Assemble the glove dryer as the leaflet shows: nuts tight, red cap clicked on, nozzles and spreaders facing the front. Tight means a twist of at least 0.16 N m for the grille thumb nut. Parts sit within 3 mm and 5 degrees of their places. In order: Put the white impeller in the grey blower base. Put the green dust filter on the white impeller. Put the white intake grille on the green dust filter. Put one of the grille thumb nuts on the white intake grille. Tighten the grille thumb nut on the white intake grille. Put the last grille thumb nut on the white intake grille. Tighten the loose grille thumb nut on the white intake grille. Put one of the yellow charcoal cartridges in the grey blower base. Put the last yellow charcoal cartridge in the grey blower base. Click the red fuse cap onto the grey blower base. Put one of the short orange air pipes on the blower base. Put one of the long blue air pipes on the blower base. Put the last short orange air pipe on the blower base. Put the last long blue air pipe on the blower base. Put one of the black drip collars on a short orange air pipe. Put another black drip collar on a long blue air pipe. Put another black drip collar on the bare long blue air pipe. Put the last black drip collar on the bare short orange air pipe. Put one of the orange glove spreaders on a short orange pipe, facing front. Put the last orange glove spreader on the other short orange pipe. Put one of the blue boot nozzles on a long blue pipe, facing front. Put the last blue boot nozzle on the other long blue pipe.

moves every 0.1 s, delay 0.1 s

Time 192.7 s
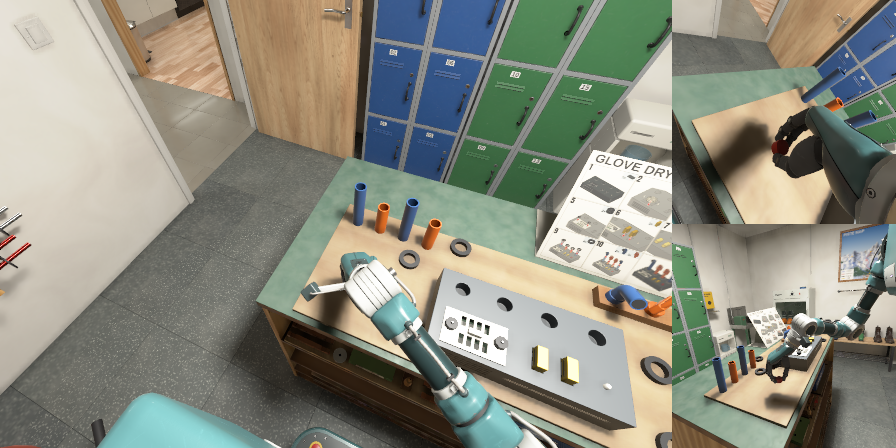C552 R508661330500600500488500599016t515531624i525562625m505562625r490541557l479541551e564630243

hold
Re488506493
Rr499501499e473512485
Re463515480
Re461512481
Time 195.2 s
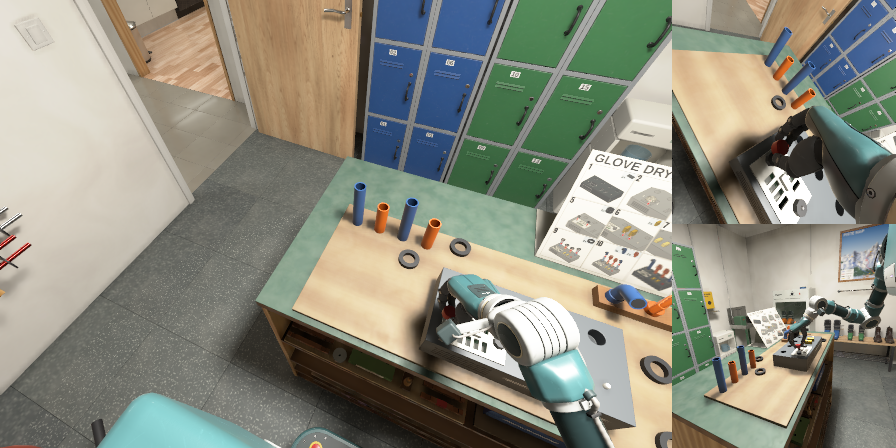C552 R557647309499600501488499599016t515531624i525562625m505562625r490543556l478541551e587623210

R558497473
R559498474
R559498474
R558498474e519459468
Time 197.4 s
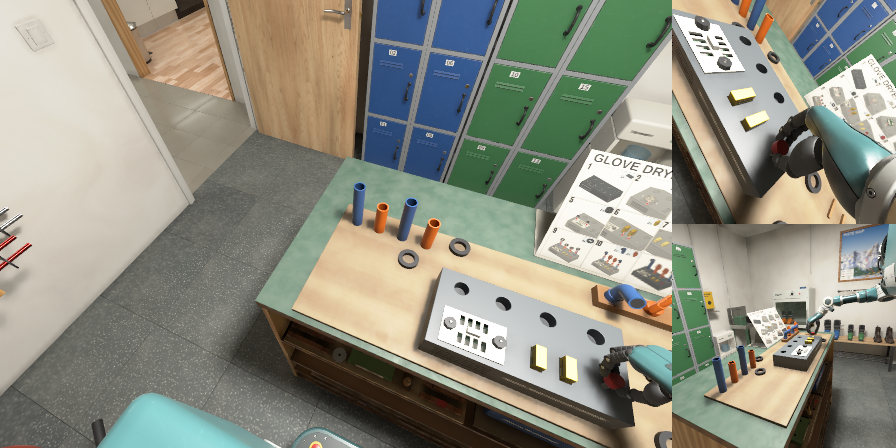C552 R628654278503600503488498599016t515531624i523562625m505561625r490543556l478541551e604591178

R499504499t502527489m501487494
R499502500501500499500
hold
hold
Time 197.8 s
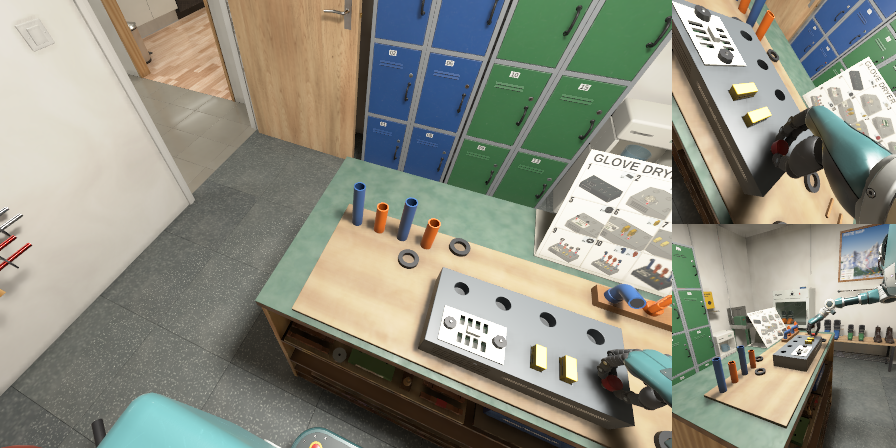C552 R628657278506600505488495599016t514531624i523562625m506562625r490543556l478541551e603592177

R498499499500500499500
hold
hold
R499499500
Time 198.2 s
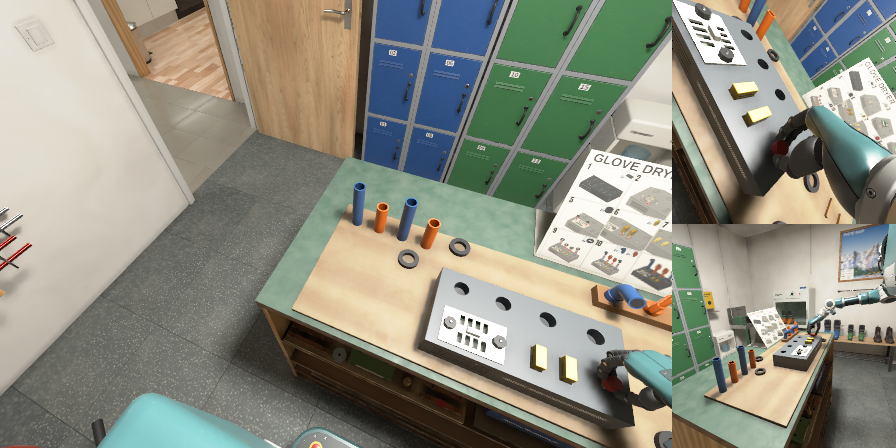C552 R628657278507600506488495599016t514530624i524562625m506562625r490543556l478541551e603592177

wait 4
R497498499501500501500t504528489
R497499499
R498501499
R499502500
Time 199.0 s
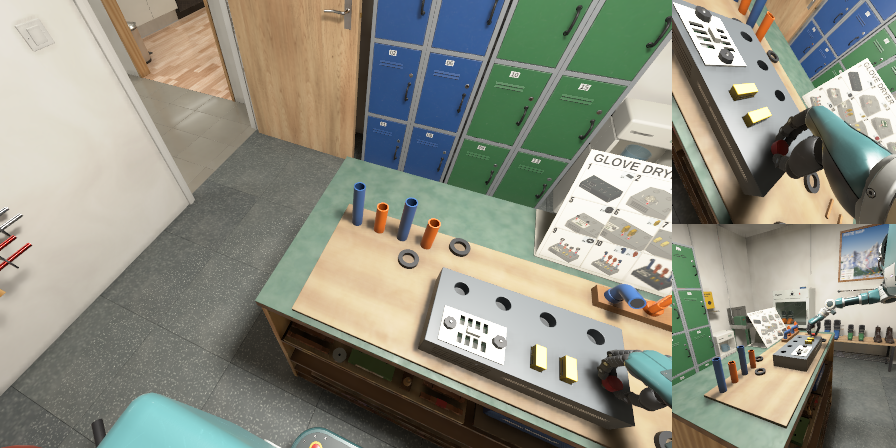C552 R628656278506600506488494599016t514530624i524562625m506562625r490543556l478541551e602592176

R499502500
R498502500
R498502500
R498502500
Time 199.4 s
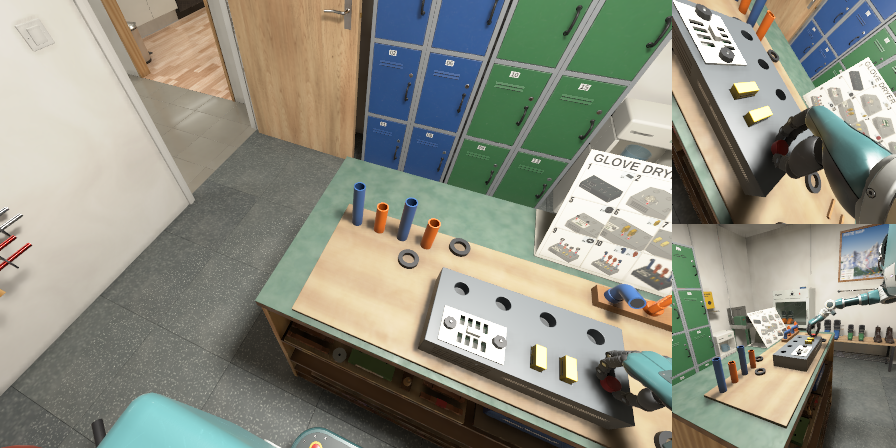C552 R628658278506600506488494599016t514530624i524562625m506562625r490543556l478541551e602593177

R499503500
R499503499
hold
hold
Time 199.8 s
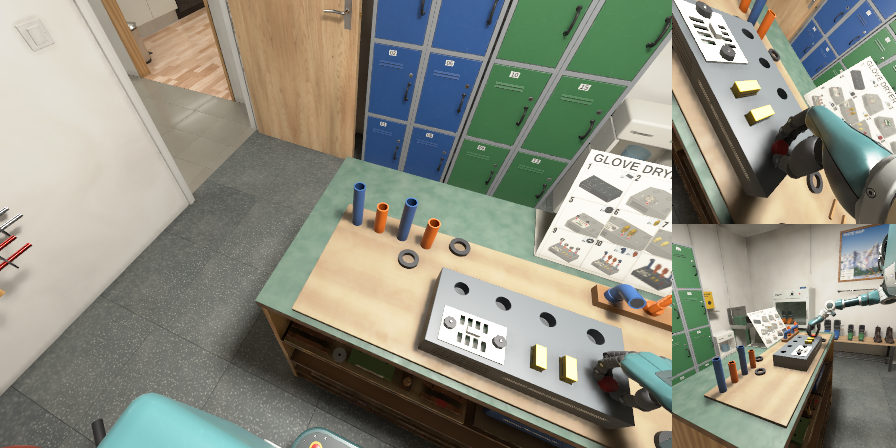C552 R628659278506600506488494599016t514530624i524562625m506562625r490543556l478541551e602594177

hold
R498500500
R498502500
R499504500
R499505499
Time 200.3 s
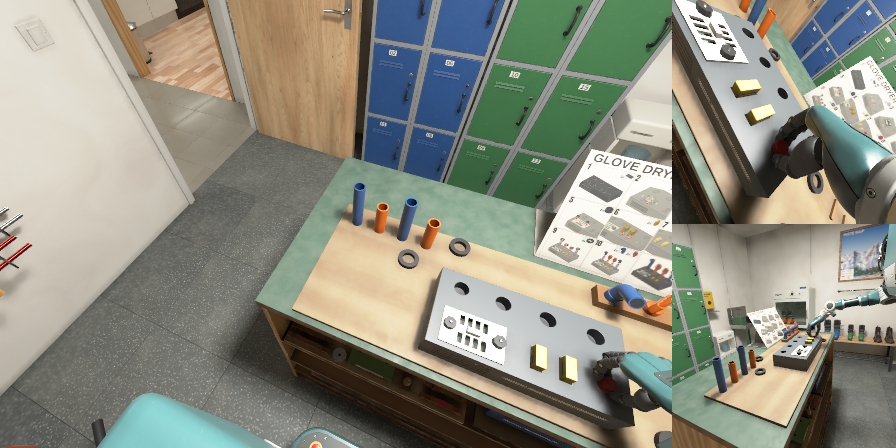C552 R628659278506600507488494599016t515530624i523562625m506562625r490543556l478541551e602594177

R499507499
R499509500
R499511500
R500500501t503529489i498486495m499487494
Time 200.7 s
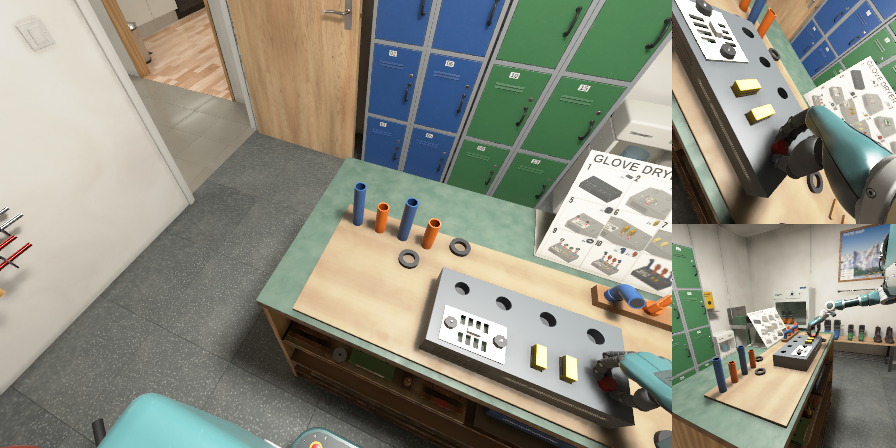C552 R629660279507600507488494599016t515530624i524562625m506562625r490543556l478541551e603594178

R499500500
hold
hold
hold
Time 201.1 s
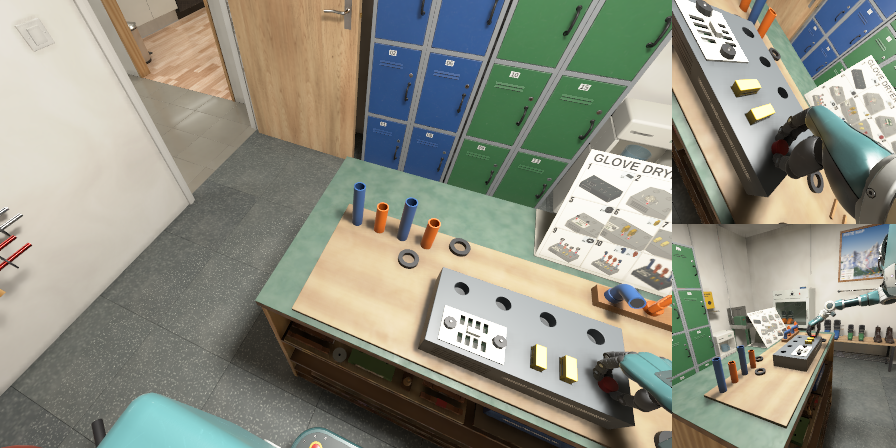C552 R628659278506600506488495599016t514531624i524562625m506562625r490543556l478541551e602594177

hold
R498499500
R498498500
R498497500
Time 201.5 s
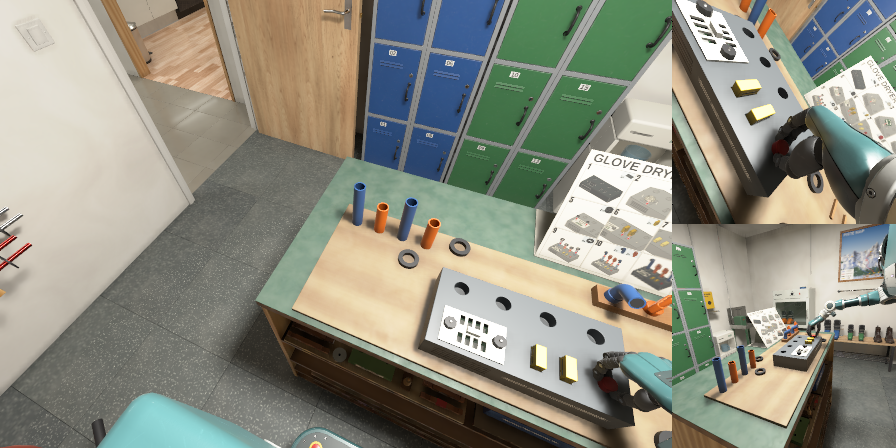C552 R628659278506600506488494599016t514531624i524562625m506562625r490543556l478541551e602594177

R499496500
hold
hold
hold
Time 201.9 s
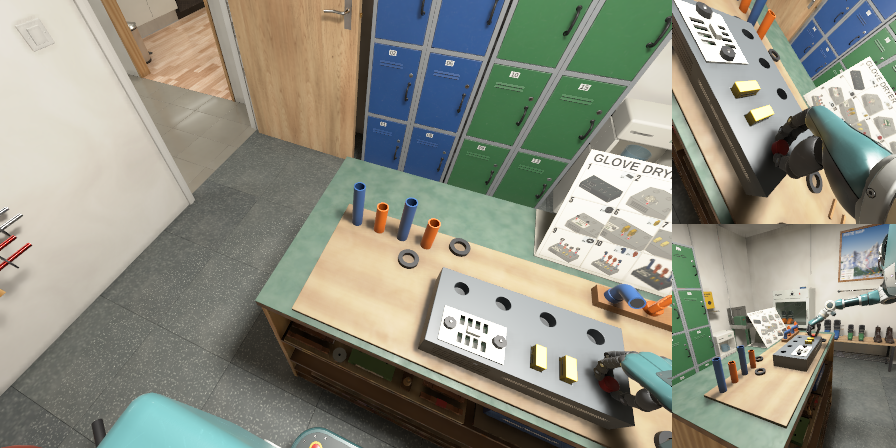C552 R628658278506600506488494599016t514531624i524562625m506562625r490543556l478541551e602593177

R498498500
Rt505529489
R499498500
hold
hold
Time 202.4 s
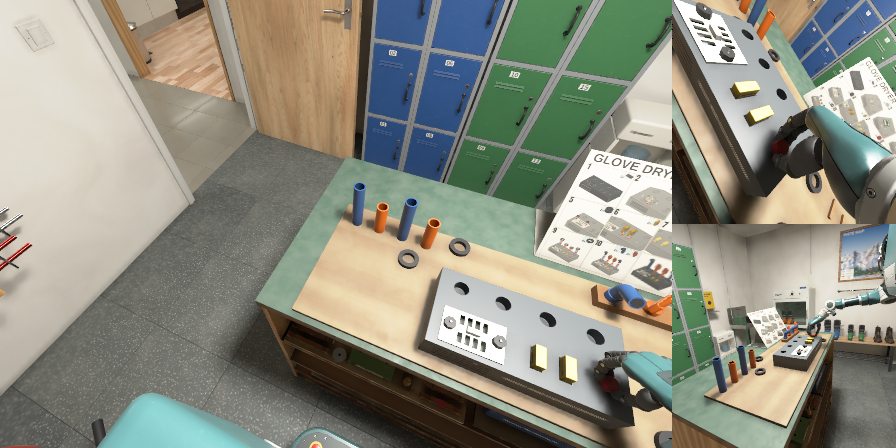C552 R628658278506600506488494599016t515531624i524562625m506562625r490543556l478541551e602593177

hold
R498500500
R498502500
R498504500
R499505500
R499504500
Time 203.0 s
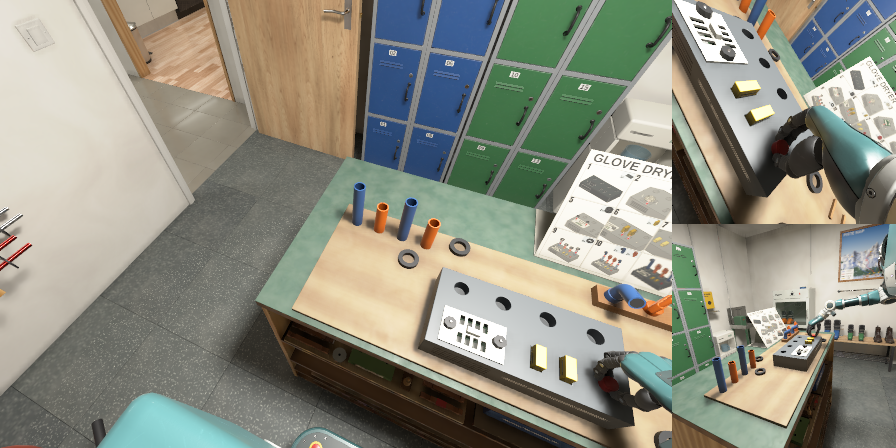C552 R628659278506600507488494599016t515531624i524562625m506562625r490543556l478541551e602594177

R498505500
R498507500
R499509500
R499510500500499500500
